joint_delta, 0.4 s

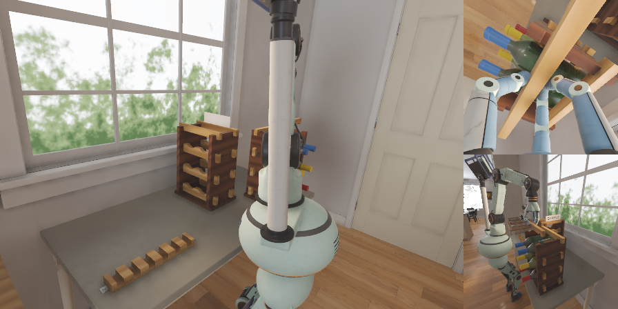R joints 77 15 94 2 67 -61, 102 -474 439, -6 -4 -100, 96 -28 -5, 10, tips 0 -25 146, 7 5 143, -4 5 145. Torso joints 303. Base. Camera -203 814 663, 39 -87 -30, -90 -43 7

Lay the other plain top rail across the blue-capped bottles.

R520537480496474489502t500524489i479487483m524484479 B500500500
